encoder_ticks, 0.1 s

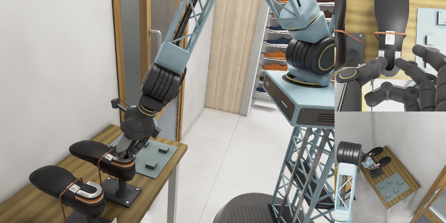R joints -25 41 11 110 112 -30 23, 694 305 191, 42 -14 -89, -33 -94 -1, 14, tips 0 -18 176, 30 51 178, 0 19 178, -30 -25 119. Torso joints 607. Camera 514 920 648, 7 -89 -45, -100 -9 3
1765,2509,2176,3300,3318,1708,2306,14,0,-18,176,30,51,178,0,19,178,-30,-25,119,607

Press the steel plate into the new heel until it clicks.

1763,2524,2172,3294,3313,1710,2311,15,0,-21,177,30,51,178,0,19,178,-30,-25,119,606
